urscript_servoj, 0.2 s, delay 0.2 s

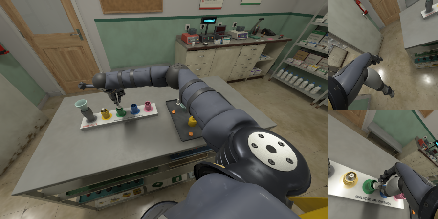R joints 90 25 -97 74 55 -81 90, 689 -180 133, 0 0 -100, 81 -59 0, 7, tips 14 32 125, 24 53 126, 6 54 125, -10 41 61, -22 40 55. L joints -30 68 72 118 84 -98 7, 349 506 293, 0 0 -100, -100 0 0, 96, tips 15 12 123, 21 -106 124, 4 -106 125, -13 -107 122, -28 -104 102. Torso joints 729. Base. Head -41 45. Camera 112 -52 584, 54 -46 -70, -65 -76 0
servoj([1.5674, 0.4425, -1.6956, 1.2866, 0.9571, -1.4129, 1.5623]) # right
rq_move(237) # right
set_thumb([0.014, 0.032, 0.125]) # right
set_index([0.024, 0.053, 0.126]) # right
set_middle([0.006, 0.054, 0.125]) # right
set_ring([-0.010, 0.041, 0.061]) # right
set_little([-0.022, 0.040, 0.055]) # right
servoj([-0.5177, 1.1804, 1.2594, 2.0636, 1.4697, -1.7034, 0.1201]) # left
rq_move(0) # left
set_thumb([0.015, 0.012, 0.123]) # left
set_index([0.021, -0.106, 0.124]) # left
set_middle([0.004, -0.106, 0.125]) # left
set_ring([-0.013, -0.107, 0.122]) # left
set_little([-0.028, -0.104, 0.102]) # left
set_torso([0.729])
set_base([0.000, 0.000, 0.0000])
set_head([-0.7082, 0.7809])

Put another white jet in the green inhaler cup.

servoj([1.5612, 0.4332, -1.6922, 1.2770, 0.9510, -1.4002, 1.5609]) # right
rq_move(255) # right
set_thumb([0.015, 0.037, 0.123]) # right
set_index([0.023, 0.050, 0.125]) # right
set_middle([0.006, 0.052, 0.124]) # right
set_ring([-0.010, 0.041, 0.060]) # right
set_little([-0.021, 0.040, 0.055]) # right
servoj([-0.5174, 1.1823, 1.2588, 2.0610, 1.4697, -1.7019, 0.1191]) # left
set_torso([0.730])
set_base([0.000, 0.000, 0.0003])
